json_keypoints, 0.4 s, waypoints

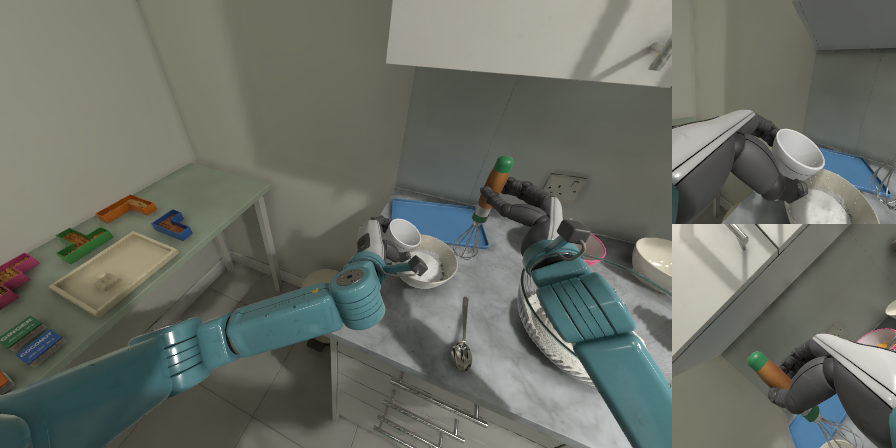R 561 -176 297, 74 68 0, 68 -73 4, 22, tips 16 33 123, 21 70 126, 4 70 126. L 545 -28 159, 61 -56 -56, -78 -57 -28, 56, tips 15 -10 124, 21 -82 126, 5 -80 126. Base. Head 12 41. Camera 122 17 558, 74 15 -66, 20 -98 0
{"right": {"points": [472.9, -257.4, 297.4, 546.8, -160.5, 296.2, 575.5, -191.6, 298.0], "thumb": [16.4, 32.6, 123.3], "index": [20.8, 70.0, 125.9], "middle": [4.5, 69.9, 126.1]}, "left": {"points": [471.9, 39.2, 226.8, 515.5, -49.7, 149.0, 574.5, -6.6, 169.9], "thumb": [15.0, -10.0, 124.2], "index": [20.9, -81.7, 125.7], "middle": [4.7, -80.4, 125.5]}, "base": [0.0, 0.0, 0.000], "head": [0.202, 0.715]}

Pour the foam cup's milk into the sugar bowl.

{"right": {"points": [500.7, -191.2, 285.4, 575.0, -96.0, 284.3, 594.8, -115.4, 285.0], "thumb": [19.6, 58.5, 112.4], "index": [20.4, 52.9, 121.4], "middle": [4.0, 59.8, 122.9]}, "left": {"points": [408.5, 48.2, 173.0, 436.4, -60.0, 119.7, 489.7, -30.3, 122.3], "thumb": [15.1, -15.8, 124.5], "index": [20.7, -79.6, 125.6], "middle": [4.9, -78.0, 125.2]}, "base": [0.1, -0.1, 0.000]}
